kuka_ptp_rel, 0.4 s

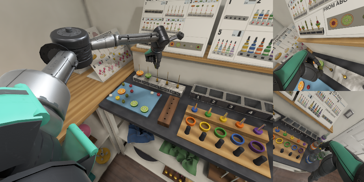R joints 72 56 -41 132 61 -103 58, 441 -177 281, 0 0 -100, 100 0 0, 96, tips 15 -12 123, 21 106 124, 4 106 125, -13 107 122, -28 104 102. L joints 107 50 -107 74 61 -75 91, 649 395 161, 6 -4 -100, -53 -85 0, 5, tips 15 -33 124, 15 -62 125, 6 -44 69, -10 -41 61, -21 -40 55. Torso joints 236. Base. Head 41 35. Camera 125 57 515, 53 53 -66, 65 -76 -9

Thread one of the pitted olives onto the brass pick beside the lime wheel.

R: PTP_REL {A1 -0.01, A2 -0.01, A3 -0.02, A4 -0.06, A5 -0.02, A6 0.03, A7 -0.04}
L: PTP_REL {A1 -0.69, A2 -1.52, A3 0.32, A4 -2.70, A5 0.32, A6 0.70, A7 -0.92}
L: GRIP(0.0)
